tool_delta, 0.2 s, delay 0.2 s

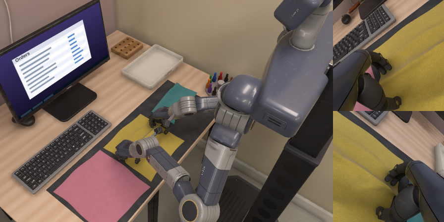R 13 1107 883, -3 100 -4, -81 -1 59, 53, tips 15 14 124, 24 83 126, 6 82 125, -9 40 61, -21 39 56. L -108 1106 725, 2 100 5, 80 1 -60, 56, tips 15 -12 124, 23 -85 125, 6 -83 125, -9 -40 61, -21 -40 55. Base. Camera 1843, 3 74 67, 100 -4 0

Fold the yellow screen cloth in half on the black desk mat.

R499499504501500500523t500487500i500506500m500511501r499501505l500499503 L500500502500500500518t500512500i500496500m500491500r500501503l500501505 B500500500
